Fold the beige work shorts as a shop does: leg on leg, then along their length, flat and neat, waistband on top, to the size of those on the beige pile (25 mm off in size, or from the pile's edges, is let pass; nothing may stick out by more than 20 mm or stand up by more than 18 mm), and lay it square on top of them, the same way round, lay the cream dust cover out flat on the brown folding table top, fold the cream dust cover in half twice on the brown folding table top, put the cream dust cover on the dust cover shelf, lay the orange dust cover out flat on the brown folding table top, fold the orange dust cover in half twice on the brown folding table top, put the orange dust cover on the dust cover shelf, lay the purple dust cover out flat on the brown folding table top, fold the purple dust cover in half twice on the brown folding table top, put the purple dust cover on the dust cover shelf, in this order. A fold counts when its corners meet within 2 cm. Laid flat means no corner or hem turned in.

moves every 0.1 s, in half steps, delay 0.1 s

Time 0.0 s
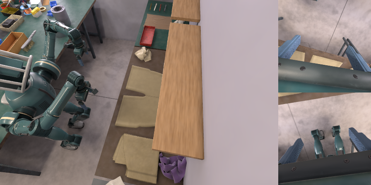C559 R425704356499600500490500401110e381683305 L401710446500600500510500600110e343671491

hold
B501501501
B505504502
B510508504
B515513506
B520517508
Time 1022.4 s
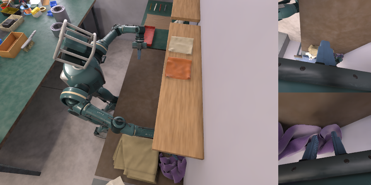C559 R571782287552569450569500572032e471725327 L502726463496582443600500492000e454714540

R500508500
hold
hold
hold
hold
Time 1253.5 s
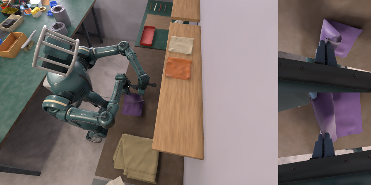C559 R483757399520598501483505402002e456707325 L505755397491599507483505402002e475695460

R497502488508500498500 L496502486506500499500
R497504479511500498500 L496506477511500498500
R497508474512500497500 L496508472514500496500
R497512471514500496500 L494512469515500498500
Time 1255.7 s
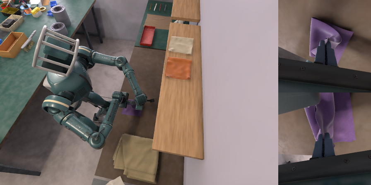C559 R481766384525593525483530406002e444719299 L502764380494595532484531406002e471701429

L500500500
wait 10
R501492502 L501494506497500499500
R502482508498500501500 L503488512496500500500
R502472515494500501500 L506482518494500501500
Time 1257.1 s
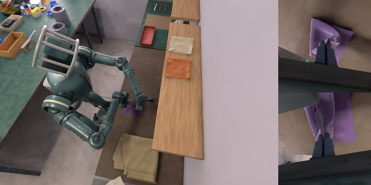C559 R481765384525594525483530406002e444718299 L502763381495595531484530406002e472700431

R503468521491500501500 L504478523493500504500
R504466523491500501500 L506474527492500502500
R505464525492500502500 L507474528492500502500
R506466527492500502500 L504474528492498502500
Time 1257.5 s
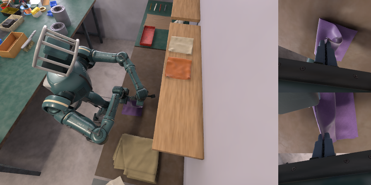C559 R482758389524595520483524404002e449712307 L503758386493596526484524404002e474697440

R503468529489500502500 L505474529491498501500
R503468529489500502500 L507474528489500502500
R504468530489500502500 L507472528489500502500
R505472532489500502500 L508476530489500502500
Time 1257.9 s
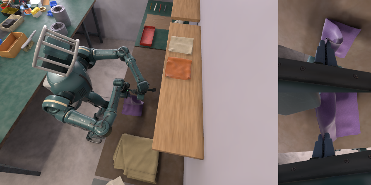C559 R483751395523597512483516403002e453707317 L504752392492598518484517403002e475694450

R504476535489500502500 L507480533489500502500
R505484536492500502500 L507488535489500502500
R504492539492498502500 L507494535491500501500
R505500541492498502500 L508500537491500501500
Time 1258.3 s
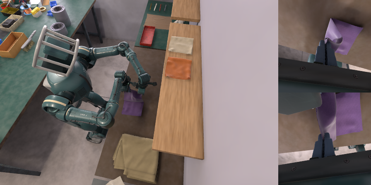C559 R484747402521598505482509402002e456703328 L505748399490599511484509402002e475694461

R506504543491500501500 L509504539492500502500
R506506538493500500500 L507508535494500501500
R505508532496500500500 L505510529496500500500e493504532
R501508522498500501500e500498528 L503508521496500500500e493502525
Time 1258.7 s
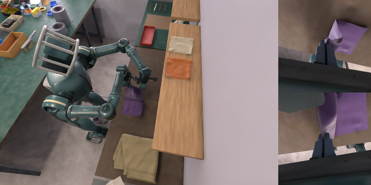C559 R486748411521598499483503402002e457702339 L506749407489599505483504401002e474695469

R500506516498500501500 L504504514e496502516
L502502508
hold
R500500500
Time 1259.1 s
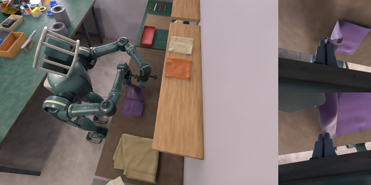C559 R486749414520598498483502402002e457702342 L507750410489599504483502401002e473696472

hold
hold
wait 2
R501504506 L501504506
R503508512 L501508513497500499500
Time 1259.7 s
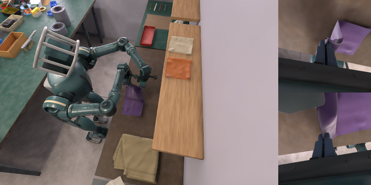C559 R486749414520598498483502402002e457702342 L507750410489599504483502401002e473696472

R503514521 L502514520
R503518526497500499500 L502516524496500500500
R503520529 L503518526497500502500
R502520527 L504520528497500502500
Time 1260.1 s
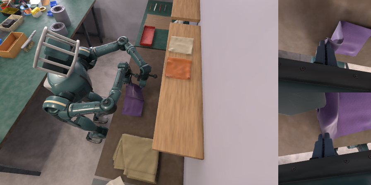C559 R486753420520598497483500402002e457704348 L507754415489599501483499401002e472698477

R503522526 L503522526496500500500
R503522526500498500500 L503522526496500500500
R502522524 L503522526
R504524523 L502524524498500501500
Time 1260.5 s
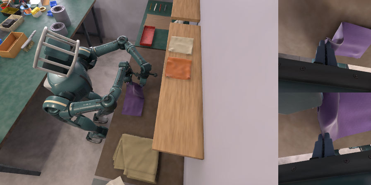C559 R487758425520598497483500401002e456706354 L508758421488599499483497401002e471701483

R504524523 L501526522498500501500
R503524521 L503526521499500503500e495508515
R504524519 L505524520499500503500e495506512
R504520514 L505520516e496504509
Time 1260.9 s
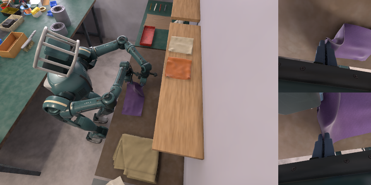C559 R488763430520598497483500401002e456709359 L508764426486599498483496401002e470703486

R502516511 L502516511498500501500
R500510507 L501512506
hold
L501502502
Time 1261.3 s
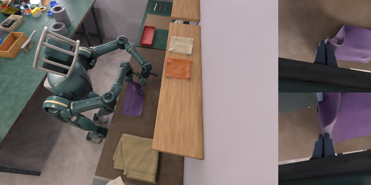C559 R488765431520598497483500401002e455711361 L508767427486599497484495402002e469704487

R500500500
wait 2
R499498498 L501496497503500498500
R497494495504502500500 L500492496508500498500
R497492490508502498500 L499490491512500497500
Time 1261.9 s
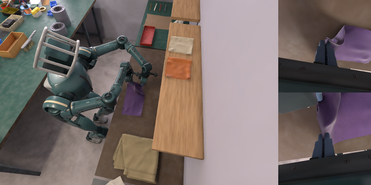C559 R488765431520598497483501401002e455711359 L509766427487599499483497401002e470704486

R498492485511500498500 L499492487514500496500
R496494481511500498500 L499492482516500495500
R497494479511500498500 L499494482516500495500
R496498477512500497500e505500453 L498496480516500495500
